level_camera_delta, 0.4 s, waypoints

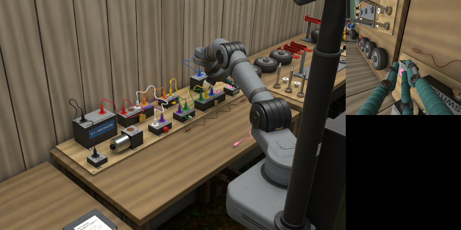R 287 835 1750, 53 65 54, 32 43 -84, 21. Base. Camera 937, 0 50 87, 100 -1 0

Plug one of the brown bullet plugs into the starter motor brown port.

R516528517499493492500 B500500500
